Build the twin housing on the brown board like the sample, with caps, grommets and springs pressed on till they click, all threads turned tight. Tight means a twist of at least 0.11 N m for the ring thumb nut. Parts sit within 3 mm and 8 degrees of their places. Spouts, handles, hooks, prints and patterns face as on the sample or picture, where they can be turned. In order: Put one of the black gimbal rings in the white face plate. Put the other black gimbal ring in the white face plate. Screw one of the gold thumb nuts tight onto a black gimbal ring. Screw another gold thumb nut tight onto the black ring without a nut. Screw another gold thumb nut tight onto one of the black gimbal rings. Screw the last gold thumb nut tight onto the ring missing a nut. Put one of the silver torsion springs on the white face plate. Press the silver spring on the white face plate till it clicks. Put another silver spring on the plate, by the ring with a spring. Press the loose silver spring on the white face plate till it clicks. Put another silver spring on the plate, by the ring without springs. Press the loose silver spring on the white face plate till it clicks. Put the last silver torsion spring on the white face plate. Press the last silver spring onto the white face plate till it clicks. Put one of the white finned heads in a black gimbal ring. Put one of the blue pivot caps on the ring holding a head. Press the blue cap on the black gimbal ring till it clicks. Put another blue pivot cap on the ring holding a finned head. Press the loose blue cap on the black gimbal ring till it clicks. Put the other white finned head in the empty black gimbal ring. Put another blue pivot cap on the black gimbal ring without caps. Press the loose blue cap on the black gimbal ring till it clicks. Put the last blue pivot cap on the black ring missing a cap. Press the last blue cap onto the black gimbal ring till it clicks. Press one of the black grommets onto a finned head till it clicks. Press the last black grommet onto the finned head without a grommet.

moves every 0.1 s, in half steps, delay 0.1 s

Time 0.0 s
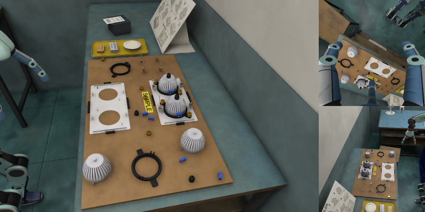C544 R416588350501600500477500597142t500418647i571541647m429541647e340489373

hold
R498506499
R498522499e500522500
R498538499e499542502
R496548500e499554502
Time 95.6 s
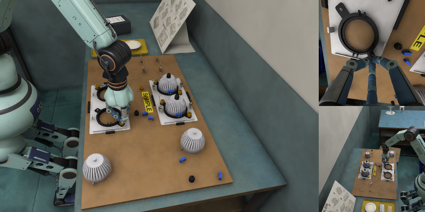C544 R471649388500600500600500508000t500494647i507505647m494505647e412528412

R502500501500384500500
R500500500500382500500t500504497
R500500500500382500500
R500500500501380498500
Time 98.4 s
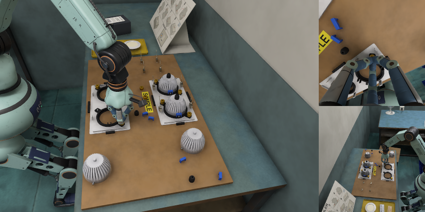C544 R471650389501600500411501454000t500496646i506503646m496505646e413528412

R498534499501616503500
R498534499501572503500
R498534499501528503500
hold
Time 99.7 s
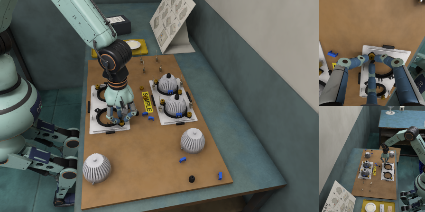C544 R471649388500600500402500518019t500482647i515509647m485509646e412528412

hold
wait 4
R502502501500450500500t500506500i496497500m504498500
R502502501501400498500
R502502501501384498500t500506500i496497500m505497500
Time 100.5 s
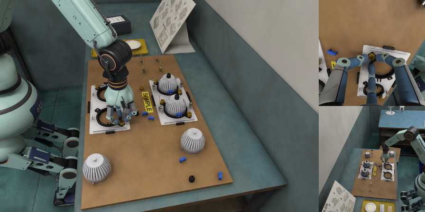C544 R471649388500600500400500503021t500482647i516509647m484509647e412528412

R500502500500382500500t500506500i495497500m505497500
R500502500500382500500t500506500i495498500m505497500
R500502500500390500500t500506500i495498500m505497500
R500502500500434500500t500506500i495497500m505497500
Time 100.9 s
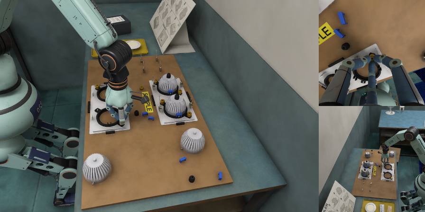C544 R471649388500600500443500418005t500491647i510506647m490506647e412528412

R500502500502476501500i495497500m505497500
R500504500t500502499i498499499m502499499
R500508500t500506497i494496496m507496496
R500514500i494496496
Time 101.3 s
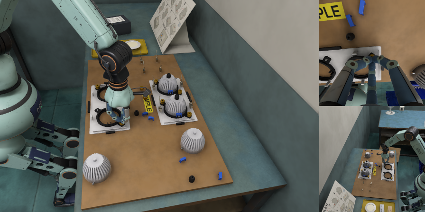C544 R471650388500600500461500408000t500493648i507505648m493504648e412528412

R500522500
R500530500t500509496i491494495m510494495
R500536500500508500500t500511495i490494495m511494495
R500540500500550500500i488493494m512493494
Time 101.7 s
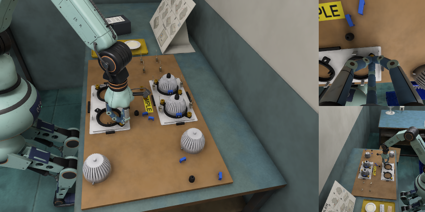C544 R471650388500600500461500408000t500493648i507504646m493504646e413528412

R500542500502596501500t500512494i487493493m513493493
R500542500501616503500t500513493i486492492m513492492
R500542500501620503500t500514493i485492492m514491492
R497542501501622503500t500514493i484492492m514491492
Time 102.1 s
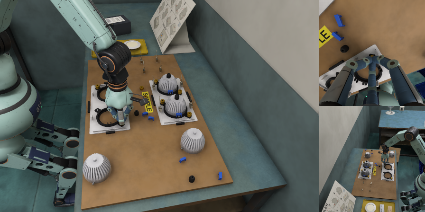C544 R471650388501600500417501445000t500494647i507503646m495504646e413529412

R497540501501614503500
R496532502501572503500t500514493i482493491m515489491
R494526501t500515492i481493490m515489490
Rt500516491i480492489m516488489
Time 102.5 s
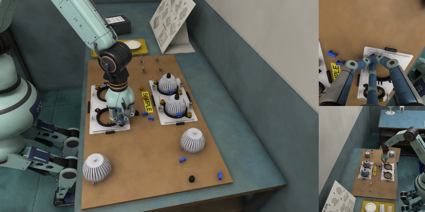C544 R472650388501600499401501515000t500495647i508501645m497505645e413529412

R497526501t500517490i479491488m517488488
Ri479491487m518487487
Rt500518489i478490486m518487486
R496524502
R496516502t500510493i486495491m511491491
R497506501t500496497i500503498m496500498
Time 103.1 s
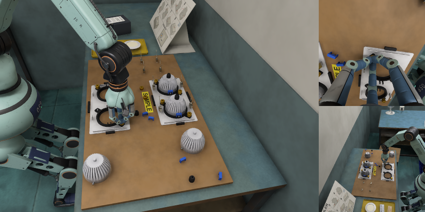C544 R472650388501600499401501517000t500494647i507501645m497504645e413528412

R497494501502502501500t500486499i510509501m486506501
R497482501t500486500i511509501m486506501
R500470500i510507502
R501468503500494500500m494503501
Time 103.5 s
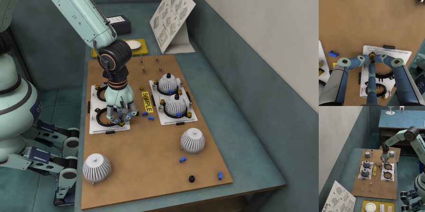C544 R471647388500600500402500518022t500480646i517509646m484509646e411527413

R506472520500464500500
R511478542500430500500
R515490555500408500500
R517500560500400500500
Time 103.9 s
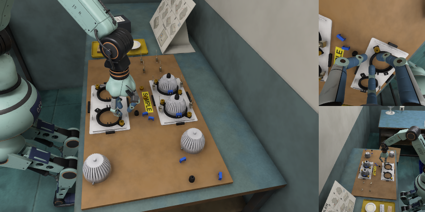C544 R473642395500600500402500481026t500479646i518510646m482510646e409525415

R517506560502396501500
R517508560502394501500
R516508562500394500500
R517508563500394500500
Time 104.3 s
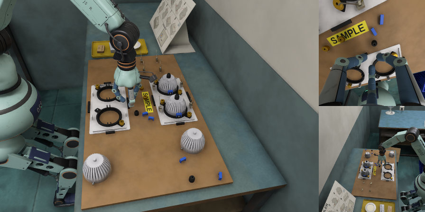C544 R476643408500600500445500417026t500479646i519510646m482511646e410526420

R517506560502394501500
R517506560503396499500
R517508560503396499500
R516508562502394501500
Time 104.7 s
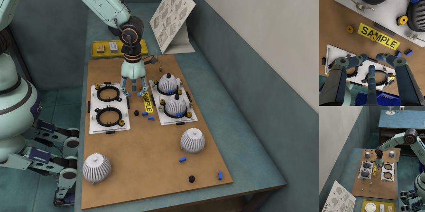C544 R480645422500600500522500402026t500479646i519510646m482511646e412527425

R517506563502394501500
R517506560500396500500
R517508556501402498500
R514512549503416499500
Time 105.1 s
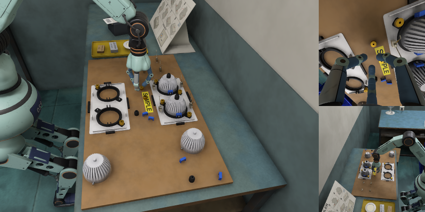C544 R484646435500600499585500447026t500479646i519510646m482511646e415530430

R509518531502442501500
R504522517500470500500
R501516506500490500500
R499506502500498500500
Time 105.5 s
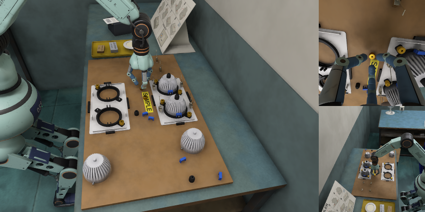C544 R485650441500600500598500482026t500479646i519510646m482511646e418533433

R500500500
hold
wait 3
R499508502
R499514502
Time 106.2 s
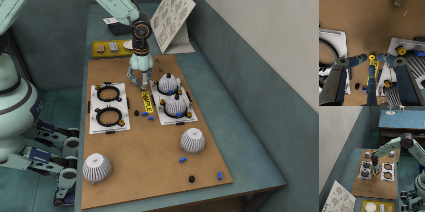C544 R485650441500600500598500482026t500479646i519510646m482511646e418533434

R501518503
R502516501
R500510500
hold
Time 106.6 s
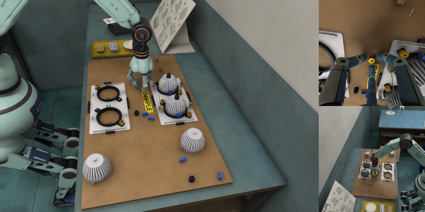C544 R485654442500600500598500482026t500479646i519510646m482511646e420535434

hold
hold
Rt500505500i496498500m504498500
hold
Ri496498500
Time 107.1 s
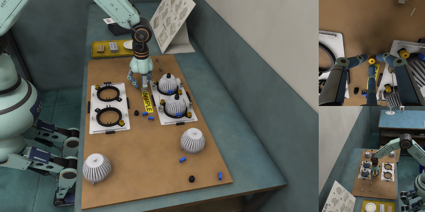C544 R485654442500600500598500482023t500481646i517510647m483510646e420535434

Rt500505500i496498500m504498500
Rt500504500i496498500m504498500
Rt500505500i496498500m504498500
Rt500501499i497499499m502498499
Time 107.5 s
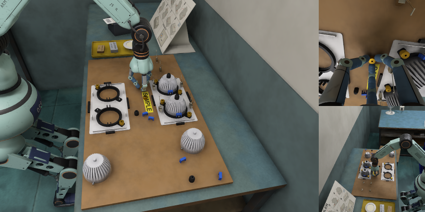C544 R485654442500600500598500482015t500486647i514508647m486508647e420535434

Rt500504497i493496496m506496496
Rt500505497m507496496
hold
Rm506497497
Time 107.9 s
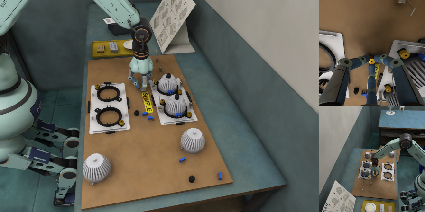C544 R485654442500600500598500482013t500486646i512507646m487507646e420535434

Ri495496497
R500498500
R500496500
R500486500
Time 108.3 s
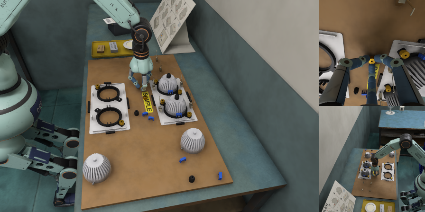C544 R485654442500600500598500482013t500486646i513507646m487508646e420535434

R500474500
R490468489500480500500
R474470474502446501500
R458478462502418501500
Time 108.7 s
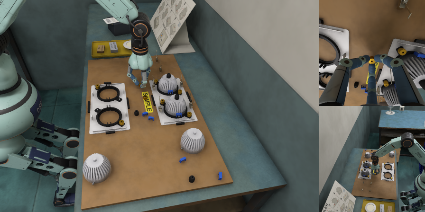C544 R483648440500600500600500494013t500486646i513507646m487508646e417532433

R451490455500404500500
R447498453500396500500
R447500453500394500500
R447500453500394500500
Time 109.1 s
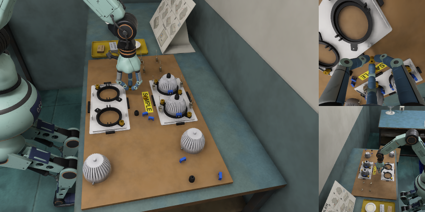C544 R473646430501600500578499562013t500486646i513507646m487508646e410525429

R447500453499394502500
R445500452499392502500
R445498452499392502500
R445500452500394500500
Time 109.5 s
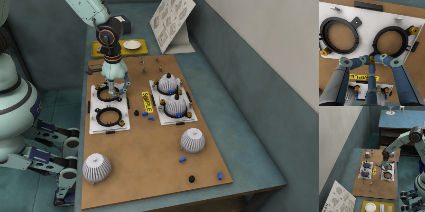C544 R459646418500600500499500600013t500486646i513507646m487508646e401519425

R445500452502392501500
R449500454499396502500m505496497
R454504457499404502500
R464510468500426500500
